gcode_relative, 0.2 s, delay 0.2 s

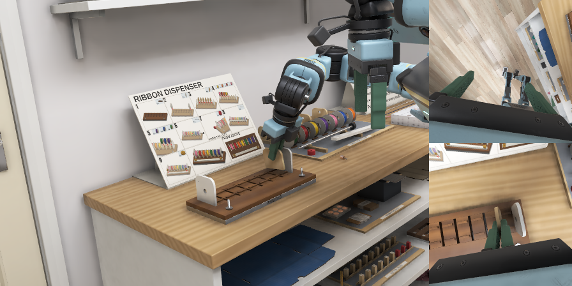R 534 -250 85, 25 -34 -91, -69 -72 8, 5. L 393 284 319, 0 0 -100, 0 -100 0, 110. Base. Camera 581 1113 523, 8 -96 -28, -99 -6 -8

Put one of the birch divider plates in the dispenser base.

T1 G91 G1 X1.7 Y-0.7 Z0.7 A0.0 B0.0 C0.0 S0.0
